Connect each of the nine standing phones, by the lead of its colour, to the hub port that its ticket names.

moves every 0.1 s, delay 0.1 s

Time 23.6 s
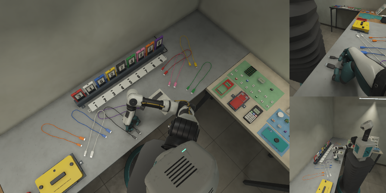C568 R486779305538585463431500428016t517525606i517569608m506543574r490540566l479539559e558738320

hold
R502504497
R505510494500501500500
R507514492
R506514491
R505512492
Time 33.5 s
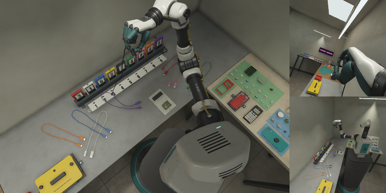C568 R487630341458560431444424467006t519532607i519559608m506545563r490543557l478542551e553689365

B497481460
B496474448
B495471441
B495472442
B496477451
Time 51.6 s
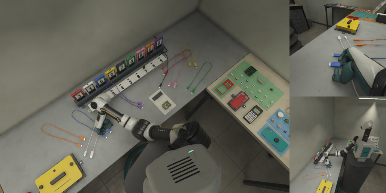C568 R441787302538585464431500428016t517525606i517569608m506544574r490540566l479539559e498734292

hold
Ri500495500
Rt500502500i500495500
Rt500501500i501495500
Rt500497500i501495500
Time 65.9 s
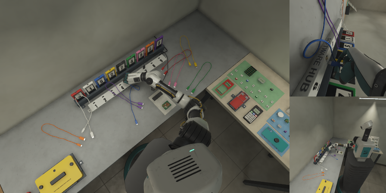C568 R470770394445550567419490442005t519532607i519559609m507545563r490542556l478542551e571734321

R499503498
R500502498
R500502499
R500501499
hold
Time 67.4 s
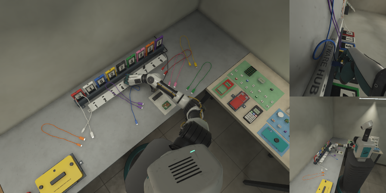C568 R470774394443547567420487441003t517534606i518560609m507545563r490543556l478542551e570734321

R500509499
hold
hold
R500504499t505522487i506476483m500500501l501499501
R499500498500500500500t504511495i503487491m500499505r500498504
R499499498t502497500i500503497m500499509r500496505l501497505
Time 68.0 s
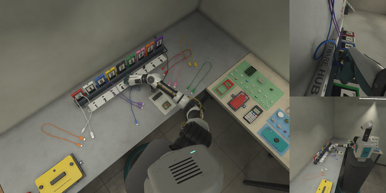C568 R470774394443547567420487441003t515534606i518560609m507545563r490543556l478542551e569734321

Rt501491502i499508498m500501508r500498505l501498508
R500499498t501490502i498509499m500500506
Rt501492501i499508500m500500504r500500502
R501496497t501498499i500503500r500500502
R503495494t500501499i500500501r500500502
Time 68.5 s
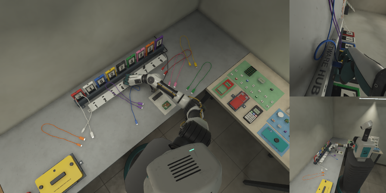C568 R470774394443547567420487441018t517524607i517570607m507544574r490540563l479539559e571734320

R508491490r500500502
R512488485i500499500r500500502
R515486482r500500502
R514487482
R508491488
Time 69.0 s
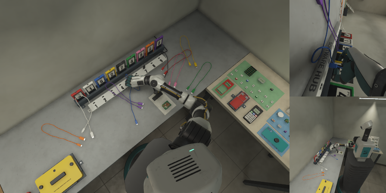C568 R475770389443547567420487441016t517525606i517569608m507544574r490540565l479539559e580730320

hold
hold
R498499499
hold
R501495496499499498500t500504500i500495500
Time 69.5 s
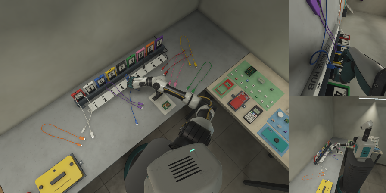C568 R478768386443547567420487441016t517526606i517569607m507544574r490540566l479539559e584728320

R505489492497497495500
R508486492492497491500
R511488496487500486500t500502500i500498500
R514492502482505482500t500502500
R516497508479509480500t501501499i501496499m500500499r500500499
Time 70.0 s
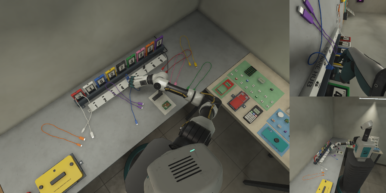C568 R481765383448561560420490441009t517530606i518564608m507544574r490540566l479539559e588721324

R517499511479512479500t500501500i500499500m499500500r499500500
R519498509481513480500t501503498i501495498m500500499r500500499l500500499
R517496506485512483500t500500501i500501501m500500501r500500501l500499500
R515496504489510487500
R509497502493507492500l500500501
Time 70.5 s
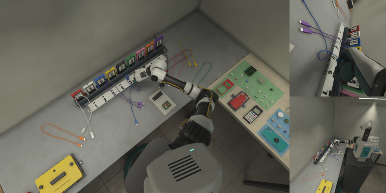C568 R492765387484590540409502459005t518532605i518560607m506544574r490540565l479539559e582719330

R504498500t500499500
hold
R500499499500500500500
hold
B500500499
B500501490
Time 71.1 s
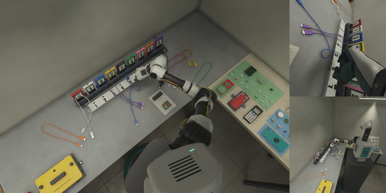C568 R495765388493594535407506465007t518531606i518563608m506544575r490540567l479539560e581719331

B500502473
B500502456
B500502445
R500498498 B500502440
B500502444
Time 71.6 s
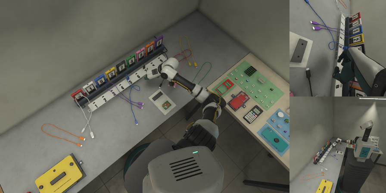C568 R517765390498594535403506478007t518531606i518563608m506544575r490540567l479539560e592719323

B500502454
B500501471
B500501488
hold
hold
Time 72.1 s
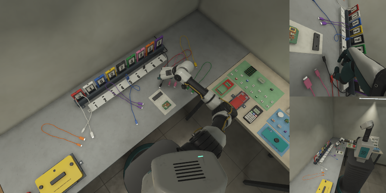C568 R535765388502594535401506490007t518531606i518563608m506544575r490540567l479539560e603719311

hold
hold
R500499499499501500500
R499500501496505502500
R499502505492510503500
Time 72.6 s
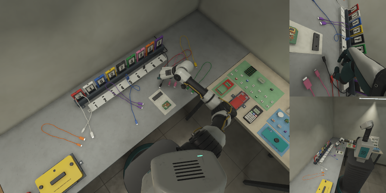C568 R535765388502594534401506491007t518531606i518563608m506544575r490540567l479539560e603719311

R499503508487516505500
R500505510484520506500
R500507510482521506500
R499509510482521506500
R499514508483520505500
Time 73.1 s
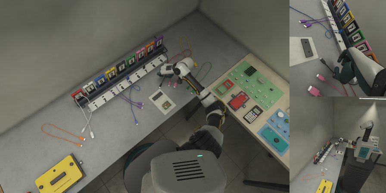C568 R535769393499600504404498526007t518531606i518563608m506544575r490540567l479539560e594723315

R499519505484518504500
R499521502489512502500
R499519500495506501500
R500511499
R500503499500501500500
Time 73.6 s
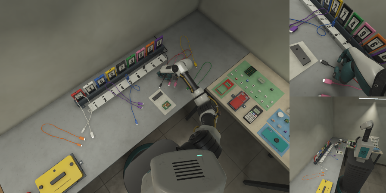C568 R534779394494599487410500544007t518531606i518563608m506544575r490540567l479539560e587727316

hold
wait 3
R500498499
R501498500
hold
hold
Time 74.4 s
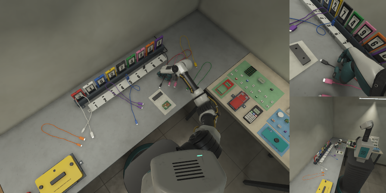C568 R535779394494599487411500545007t518531606i518563608m506544575r490540567l479539560e586727316

hold
R498503495
R496508491
R495512488500501499500
R495513488
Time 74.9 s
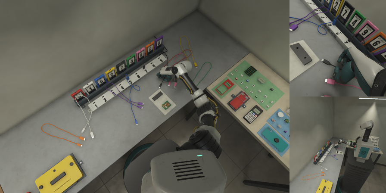C568 R534782392494599487411500545007t518531606i518563608m506544575r490540567l479539560e586728315

R495511489
R496509492
R498506495
R499504497
hold
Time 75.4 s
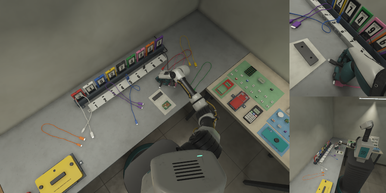C568 R532788388494599487411501546007t518531606i518563608m506544575r490540567l479539560e586731311

hold
Rt500505500i500495500
hold
R500500499
Ri501495500
hold
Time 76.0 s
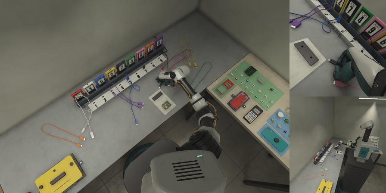C568 R532788388494599488411501546000t518535606i518558607m506544575r490540567l479539560e586731311

Rt500501500i501496500
Rt500502500i500496500
Rt500503500
Rt500502499i500497499m500500499r500500499l500500499
Rt500503498i501497498m500500498r500500498
Ri501496498m500500497l500500498
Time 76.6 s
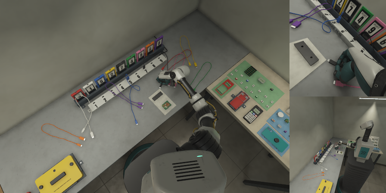C568 R532788388494599488411500546000t518537606i519553608m506544575r490540566l479539560e586731311

Rt500503499r500500498
R499499499
hold
hold
R499497499
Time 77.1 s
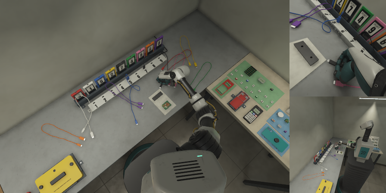C568 R532788388494599488411501546000t518537606i519552607m507544572r490540564l478539558e585731311

R499495499
R500490501m500500499r500501499l501500499
R501485502t500504498
R503481505
R504480507m500500499r500500499
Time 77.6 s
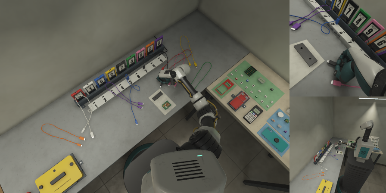C568 R533784389494599487411501546000t517537606i519552607m507544571r490541563l479539557e587730312

R504483508t501505498i501496498m500500498r500500498l500501499
R503487507i501495498l500501498
R502493504t501506497i501495497m500500498r500501498
Rt500507497i500494497m500500498
Rt501508496i501493496r500501498l500500499
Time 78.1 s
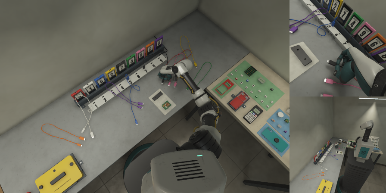C568 R535778393494599487411501546000t518537606i520552608m507544569r490541561l479540555e588727315

Rm500500498l500500499
Rt501509495i501492495l500500498
hold
Rt502510494i497492495m500501498r499500498l500501499
hold
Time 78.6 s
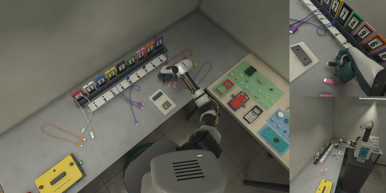C568 R535778393494599487411501546000t516538606i523551608m507544566r490542559l479540553e588727315

Rt502511494i499490494r500501498l500501499
Rt503512494i501489493m500500499
Rt503513493i501488492m500500499l500500499
hold
hold
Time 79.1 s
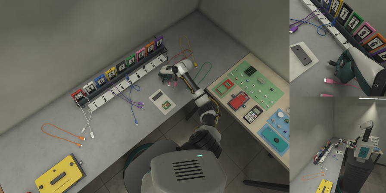C568 R535778393494599487411501546000t515538606i519552608m507545564r490543557l478541552e588727315

R500493500505500497500
R500485503511499494500
R500476505518498489500t503509495i501491494
R500469507524498486500t502506497i500494496m500500501l501500501
R501465506528499486500t502505498i500495497m500499503r500499502l501499502
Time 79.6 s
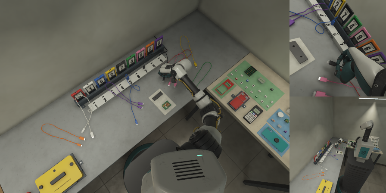C568 R535771396506600507410502544000t516538606i520552608m507545564r490543557l478541552e590727313

R502462506529500486500m500499504r500499503l501499503
R504460506530501487500r500499503
R505457506531502489500t502507497i501494496m500500502
R507455506531503490500i501493496r500499501l500500501
R507454506531504490500t502508496m500500501
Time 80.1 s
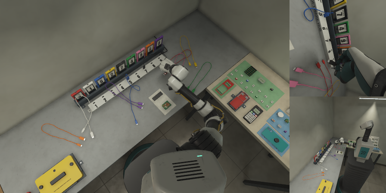C568 R538750401527579555411498546000t516538607i519552608m507544568r490542560l479540555e595730306

R507452505531504490500i502492495
R508450505531505490500t503509495i502491494
R508449506531506490500t503510495
R508450507531507489500
R507450508530509489500t502511494i502490493
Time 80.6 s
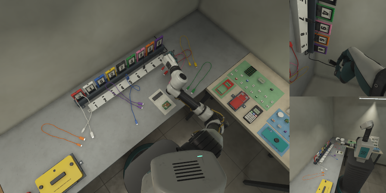C568 R543723405543533584414486550000t516538607i519552608m507544569r490541561l479540555e596732300

R507451510529510490500
R507453511527510491500t502512493i502489492
R507457511525511492500
R507465508520510494500t503513492i503487491m500500499r499501499l500500499
R506473505515508496500t503514492
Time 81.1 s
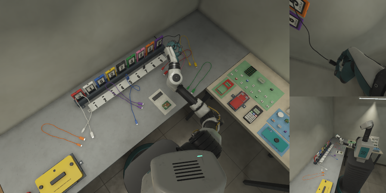C568 R548698410560484579421474555000t516538607i519552609m507544569r490541561l479540555e591733304

R505483502510505498500i503486490m500500498r500501498
R502492500t503513492i503488491m500500497r500501498l500501498
Rr500501497l501501498
Rm500500497l501501498
Rm500501498r500501498l500501498
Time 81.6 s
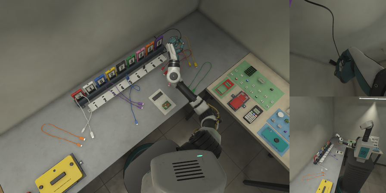C568 R550692411564474572423469557000t516538606i519552608m507544565r490542558l478541553e589732307

hold
hold
B500498503
B499492515
B498483532
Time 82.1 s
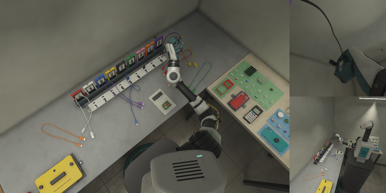C568 R549692411563474573423470556000t516538606i519552608m507545564r490543556l478542551e589732308

B498474548
B498468557
B497467559
B497470554
B498477543
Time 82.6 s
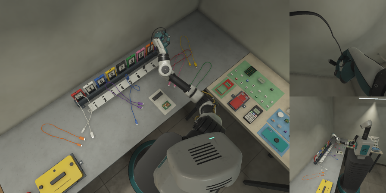C568 R527692424548474584414470540000t516538606i519552608m507545564r490543556l478542551e587732327

B499487526
B499494512
B497493513
B494485528
B491477543
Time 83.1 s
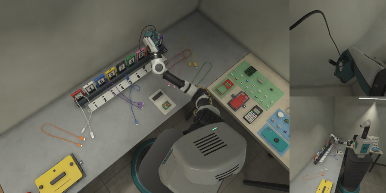C568 R514691425540473588410470531000t516538606i519552608m507545564r490543556l478542551e583733337

B490471553
B489469556
B490471552
B492477541
B495485528
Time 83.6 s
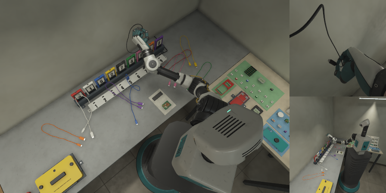C568 R495692429522474594406469514000t516538606i519552608m507545564r490543556l478542551e578732354

B497494513
B496495511
B492489524
B487481541
B484475551
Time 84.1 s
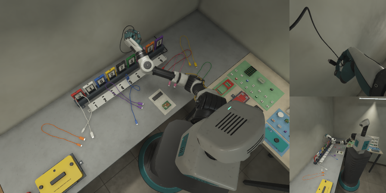C568 R483691425514474595405470505000t516538606i519552608m507545564r490543556l478542551e575732360

B482472556
B483473553
B486477546
R497497494500500500500 B490484534
B495493517
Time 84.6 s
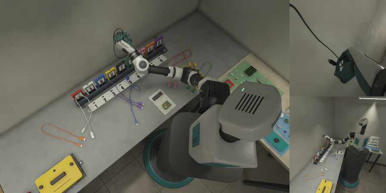C568 R468692421496474597406469487000t516538606i519552608m507545564r490543556l478542551e568732373

hold
hold
hold
hold
R501499502
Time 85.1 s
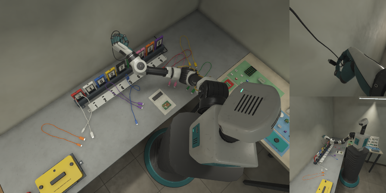C568 R465692419494474596406469486000t516538606i519552608m507545564r490543556l478542551e566732374

hold
hold
hold
R500498498
R502499499500500501500
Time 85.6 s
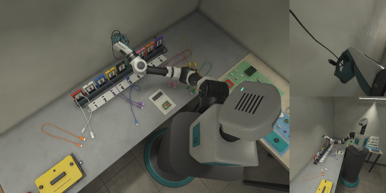C568 R465692419494474596406469486000t516538606i519552608m507545564r490543556l478542551e566732374

R508503498501499503500
R515506497502498507500
R521507495501496513500
R523509493499493516500
R520518491499490514500t503515491i503486490m500500499r500500499
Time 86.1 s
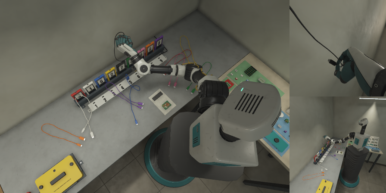C568 R472695418493473596411457482000t516538606i519552608m507545564r490543556l478542551e573729377

R515529489500487510500t504518489i504484488
R507541488501483503500t504520487i504482486
R498548487501480497500t505522484i505480483
R489549486500479491500t505524482i506478480
R482547486498480487500t505526481i506476479
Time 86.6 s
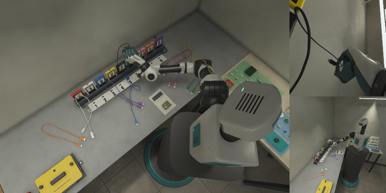C568 R475714412468471590424451458000t516539606i519552609m507545563r490543556l478542551e586724381

R475540488496482485500
R472530490495486486500
R473520492496490488500t506526480
R480511495497494492500
R490503497498497496500
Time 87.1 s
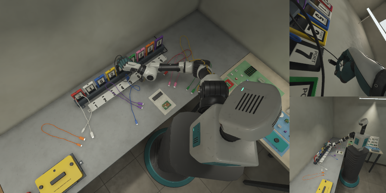C568 R461732407441487580427465441000t516539607i519552609m507545563r490543556l478542551e585724381

R497499498
hold
hold
hold
hold
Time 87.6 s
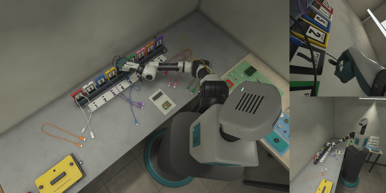C568 R460733407440489579427466440000t516539607i519552609m507545563r490543556l478542551e583724381

hold
R499498498
hold
R499498498
hold
hold
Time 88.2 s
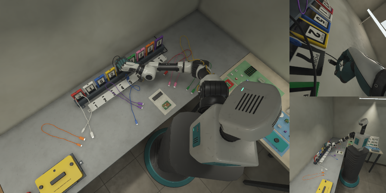C568 R460733407440489579427466440000t516539607i519552609m507545563r490543556l478542551e583725381

hold
hold
hold
hold
hold
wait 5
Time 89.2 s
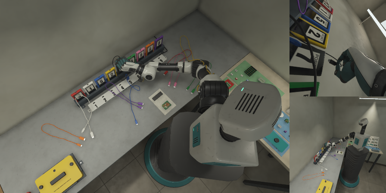C568 R460733407440489579427466440000t516539607i519552609m507545563r490543556l478542551e583725381

hold
hold
hold
hold
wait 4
R500500499503498497500
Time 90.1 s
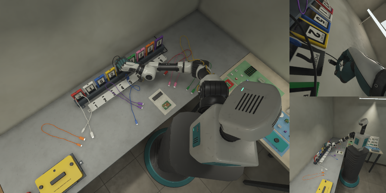C568 R460733407440489579427466440000t516540607i519552609m507545563r490543556l478542551e583725381

R501501499507497494500
R501501500508497493500
R500501499508497493500
R500502499508497493500
R501501499508497493500
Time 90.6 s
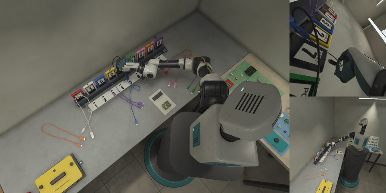C568 R460734407435487575428479434000t516540607i519552609m507545563r490543556l478542551e584720384

R501500499505498496500
hold
hold
hold
hold
hold
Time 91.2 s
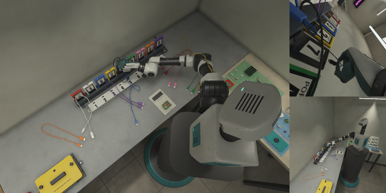C568 R460735407432485572429488431000t516540607i519552609m507545563r490543556l478542551e585717386

hold
hold
hold
hold
hold
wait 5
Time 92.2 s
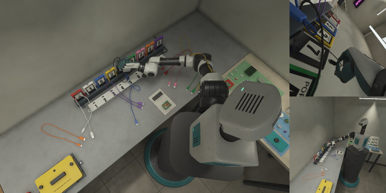C568 R460735407432485572429488431000t516540607i519552609m507545563r490543556l478542551e585717386

hold
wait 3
R499500499500502501500
R499501499500503502500
R499502499
R500501499501501501500
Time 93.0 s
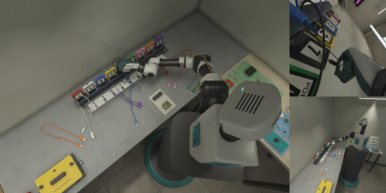C568 R460735407434485574427487433000t516540607i519552609m507545563r490543556l478542551e584719385

R500502499
R500503499
hold
hold
hold
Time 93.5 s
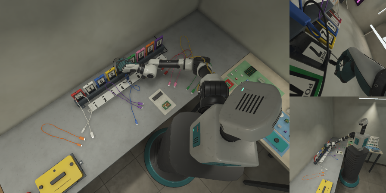C568 R460736407435483574427487433000t516540607i519552609m507545563r490543556l478542551e584721384

hold
hold
hold
R500501499
hold
Ri507475477
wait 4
